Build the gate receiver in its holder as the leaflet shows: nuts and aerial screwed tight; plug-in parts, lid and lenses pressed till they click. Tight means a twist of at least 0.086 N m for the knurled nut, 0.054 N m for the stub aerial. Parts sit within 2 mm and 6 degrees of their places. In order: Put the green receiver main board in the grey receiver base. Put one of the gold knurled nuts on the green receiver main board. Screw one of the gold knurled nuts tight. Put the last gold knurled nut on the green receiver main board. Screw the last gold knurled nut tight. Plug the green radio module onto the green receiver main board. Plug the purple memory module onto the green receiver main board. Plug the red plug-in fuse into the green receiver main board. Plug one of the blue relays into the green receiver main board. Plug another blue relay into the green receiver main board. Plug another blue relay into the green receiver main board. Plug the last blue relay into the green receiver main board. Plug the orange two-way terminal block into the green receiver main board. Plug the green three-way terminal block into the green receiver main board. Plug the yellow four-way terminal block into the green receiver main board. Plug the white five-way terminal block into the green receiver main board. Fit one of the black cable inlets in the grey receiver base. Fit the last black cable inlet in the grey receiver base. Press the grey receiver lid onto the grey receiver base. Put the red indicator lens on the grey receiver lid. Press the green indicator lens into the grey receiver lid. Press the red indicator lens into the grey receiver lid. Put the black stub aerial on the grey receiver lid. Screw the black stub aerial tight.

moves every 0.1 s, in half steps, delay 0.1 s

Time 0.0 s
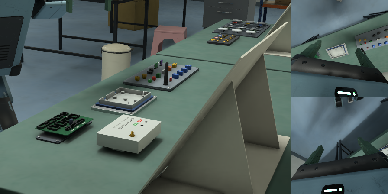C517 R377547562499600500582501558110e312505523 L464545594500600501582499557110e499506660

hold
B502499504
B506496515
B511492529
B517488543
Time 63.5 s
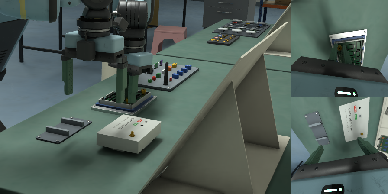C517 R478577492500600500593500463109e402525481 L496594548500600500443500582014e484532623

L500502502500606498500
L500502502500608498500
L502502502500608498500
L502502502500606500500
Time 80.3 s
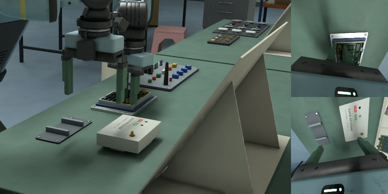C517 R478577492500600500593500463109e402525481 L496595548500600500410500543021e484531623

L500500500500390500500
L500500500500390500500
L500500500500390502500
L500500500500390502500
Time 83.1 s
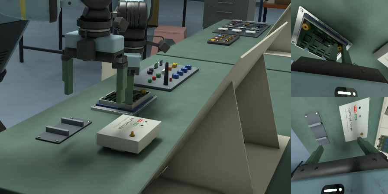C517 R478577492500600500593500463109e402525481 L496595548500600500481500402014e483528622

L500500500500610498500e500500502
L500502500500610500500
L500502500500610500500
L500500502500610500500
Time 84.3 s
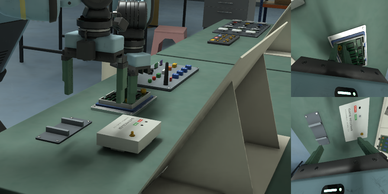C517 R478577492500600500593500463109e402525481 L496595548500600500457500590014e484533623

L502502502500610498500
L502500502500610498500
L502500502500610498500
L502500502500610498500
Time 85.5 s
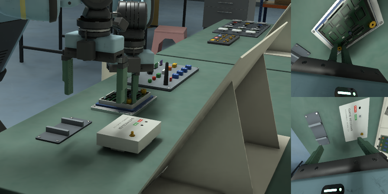C517 R478577492500600500593500463109e402525481 L496595548500600500597500525014e484534623

hold
L500500500500500500510
L500500500500500500507
hold
hold
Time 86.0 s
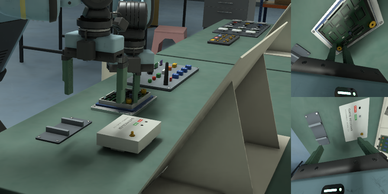C517 R478577492500600500593500463109e402525481 L496595548500600500597500525021e484534623

L500500500500492500500
L500500500500452500500
L500500500500412500500
L500500500500394500500
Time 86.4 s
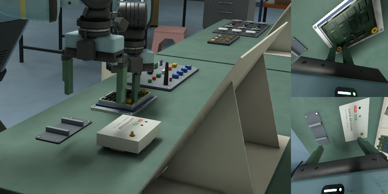C517 R478577492500600500593500463109e402525481 L496595548500600500582500557021e484534623

L500500500500390502500
L500500500500390502500
L500500500500390502500
L500500500500390500500e500490500
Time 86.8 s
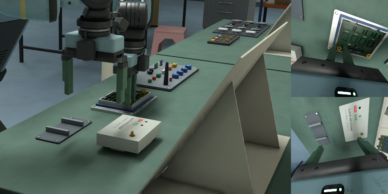C517 R478577492500600500593500463109e402525481 L496595548500600500513500599021e484534623

L500500500500390500500
L500498500500390500500
L500500500500390502500
L500500500500390502500
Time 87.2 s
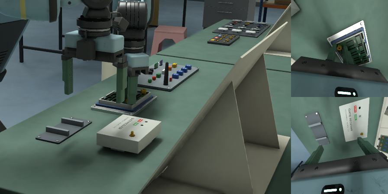C517 R478577492500600500593500463109e402525481 L496595548500600500435500576021e484532623

L500500500500390500500
L500500500500390500500
L500500500500390500500e498486500
L500500500500390500500
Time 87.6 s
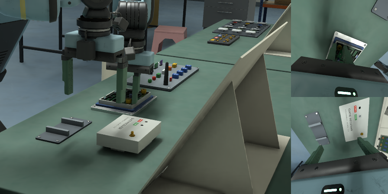C517 R478577492500600500593500463109e402525481 L496595548500600500400500502021e484531623

L498498498500390502500
L500500500500390502500
L500500500500390500500
L500500500500390500500
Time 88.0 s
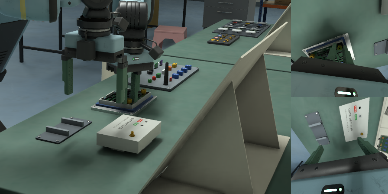C517 R478577492500600500593500463109e402525481 L496595548500600500431500427021e483529622

L500500500500390500500
L500500500500390500500
L500500500500390502500e495484495
L500500500500390502500
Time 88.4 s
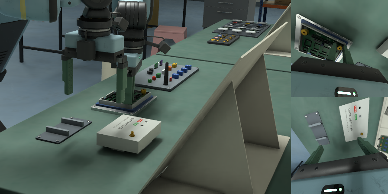C517 R478577492500600500593500463109e402525481 L496595548500600500508500400021e483527622

L500498500500390500500
L500500500500390500500
L502500500500390502500
L500500500500390502500
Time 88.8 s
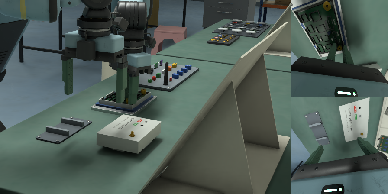C517 R478577492500600500593500463109e402525481 L496595548500600500580500439021e482525621

L500500500500398500479
L498500500500436500500
hold
L500500500500496500500
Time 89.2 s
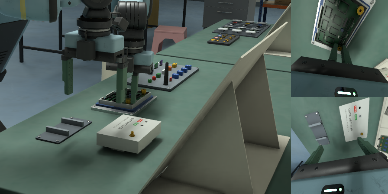C517 R478577492500600500593500463109e402525481 L496595548500600500599500484013e481523621

L500500500500508500500
L500500500500548500500
L500500500500588500500
L500500500500606500500
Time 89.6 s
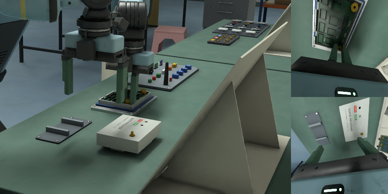C517 R478577492500600500593500463109e402525481 L496595548500600500588500452013e482524621

L500500500500610498500
L500500500500612498500
L500500500500612500500
L500500500500610500500
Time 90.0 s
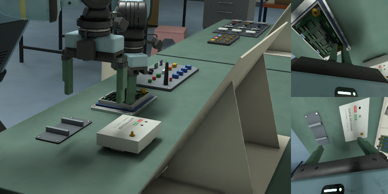C517 R478577492500600500593500463109e402525481 L496595548500600500522500402013e483527622

L500500500500610498500
L500500500498612498500
L500500502498612500500
L500502500500612500500e500504502
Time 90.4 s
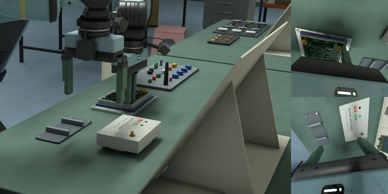C517 R478577492500600500593500463109e402525481 L496595548500600500442500419013e483529622

L500502500500610498500
L500500502500610498500
L500500502500612500500
L500500502500612500500
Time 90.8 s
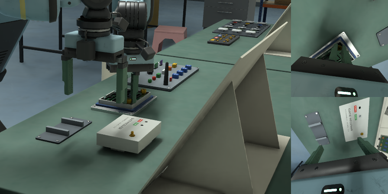C517 R478577492500600500593500463109e402525481 L496595548500600500401500490013e484531623

L500500502500610500500
L500500502500610500500
L500500502500612500500
L500500502500612498500
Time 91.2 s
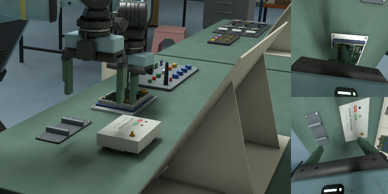C517 R478577492500600500593500463109e402525481 L496595548500600500426500568013e484533623

L502500502500610498500
L502502502500612498500
L502502502500612498500
L502500502500612500500
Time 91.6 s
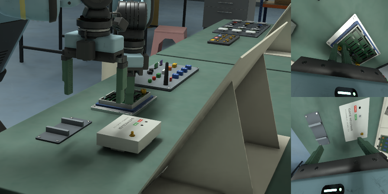C517 R478577492500600500593500463109e402525481 L496595548500600500501500600014e484534623

L500500502500612500500e500498500
L500500502500612498500
L500500502500604498500
L500500502500566500500
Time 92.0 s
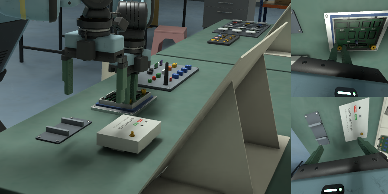C517 R478577492500600500593500463109e402525481 L496595548500600500574500567014e484534623

hold
hold
hold
L500500500502500500510
L500500500502500500507
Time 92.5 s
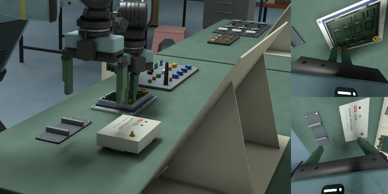C517 R478577492500600500593500463109e402525481 L496595548500600500580500560014e484534623

hold
L500500500
hold
hold
L500490500
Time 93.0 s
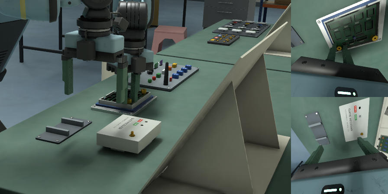C517 R478577492500600500593500463109e402525481 L496595548500600501580500560021e484534623

L500478500
L500464504
L501456510498498500494
L505460528500486500500
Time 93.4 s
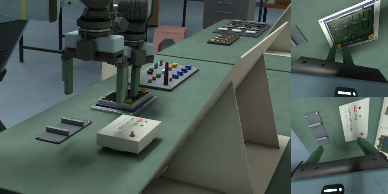C517 R478577492500600500593500463109e402525481 L496588549500600500580500560017e485531624

L510466547500472500500
L512472567500456500500
L515476585500444500500
Re498500500 L519480602500436502500e531476601
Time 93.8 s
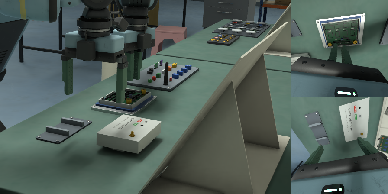C517 R478577492500600500593500463109e402525481 L498581563501600500558500582015e491526639

L520486612500432502500e524476610
L521490618500430502500
L521492620502428502500
L524492624502428502500
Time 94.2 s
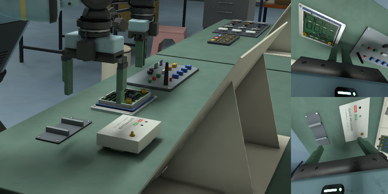C517 R478577492500600500593500463109e402525481 L503579588500600500508500600015e495522664

L524498624500430500500
L524500624500430500500e482498617
L524502626502428502500e474498612
L522504626502428502500e467506607
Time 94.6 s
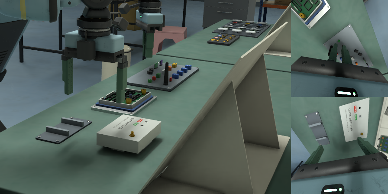C517 R478577492500600500593500463109e402525481 L507578616500600500455500589015e491522691

L522508624500430502500e461516604
L521510620500432500500e454516598
L521516616502436500500
L517522601502446500500
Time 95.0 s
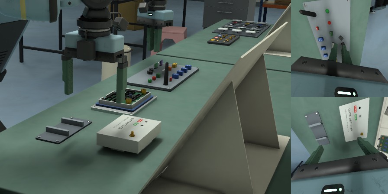C517 R478577492500600500593500463109e402525481 L511581642500600500417500555015e481526713

L514526583500458500500
L511532557500478500500
L506536533
L504532516502500500500
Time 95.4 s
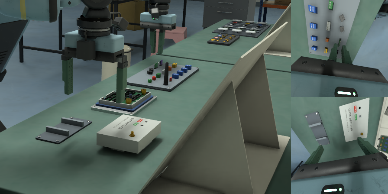C517 R478577492500600500593500463109e402525481 L514588656500600499408500538015e475531722

L500526504
L500518500
L500510500500500500500
L500504500
